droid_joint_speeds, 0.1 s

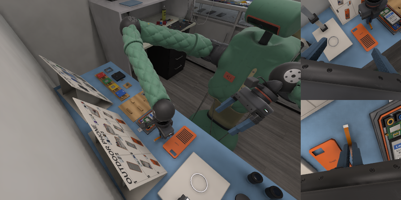R joints -65 146 66 113 106 -73 84, 686 -62 853, 0 1 -100, -19 -98 -1, 8. L joints 103 53 -69 142 -100 85 -139, 553 115 1067, 62 -27 -73, -65 -70 -29, 110. Torso joints 459. Base. Camera 914 156 1483, -40 -52 -75, -77 64 -4

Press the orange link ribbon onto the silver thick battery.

[0.22, -0.01, -0.17, 0.05, 0.18, 0.13, -0.22, 0.95, -0.01, 0.01, -0.01, 0.01, -0.02, -0.01, 0.01, 0.00, 0.009, 0.000, 0.000, 0.00]
